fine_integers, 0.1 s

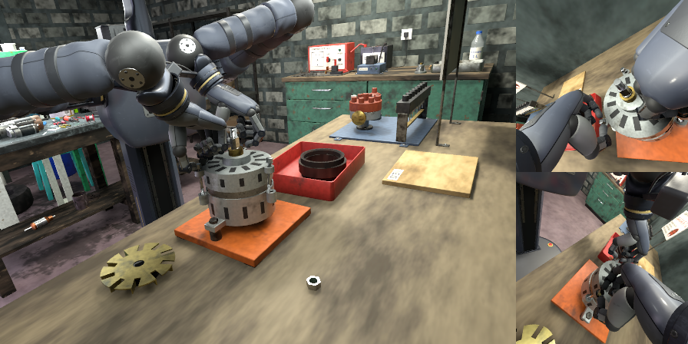R 500 -107 143, 0 0 -100, -41 91 0, 5, tips 17 32 106, 18 62 108, 7 43 74, -10 40 66, -21 39 59. L 460 17 142, 0 0 -100, -79 -62 0, 5, tips 18 -32 106, 18 -61 108, 6 -43 74, -9 -40 66, -21 -40 59. Camera 1002 -344 345, -75 55 -37, 62 78 -9
50032,-10727,14268,6572,-30701,-20,540,1719,3227,10605,1785,6195,10772,666,4338,7390,-1000,4021,6600,-2138,3936,5913,46033,1702,14208,28216,-13759,-31,533,1806,-3207,10633,1803,-6143,10811,634,-4337,7365,-948,-4041,6552,-2108,-3967,5914

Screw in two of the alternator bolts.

49879,-10591,14241,13371,-28413,56,392,1723,3423,10606,1776,5983,10770,664,4380,7372,-1006,3980,6577,-2102,3937,5915,45836,1584,14219,30585,-7033,-118,371,1757,-3403,10634,1802,-5885,10805,630,-4350,7385,-950,-4043,6572,-2155,-3871,5965
